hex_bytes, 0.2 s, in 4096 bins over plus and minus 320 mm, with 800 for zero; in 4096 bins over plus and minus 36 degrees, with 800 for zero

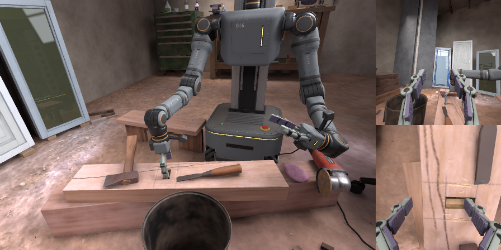R -109 516 685, 11 99 3, -3 4 -100, 105. L 266 283 570, -89 -44 -8, -4 -9 100, 58. Camera 741, -2 43 90, 100 5 0

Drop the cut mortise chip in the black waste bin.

800810804800800800017800800800800800800743
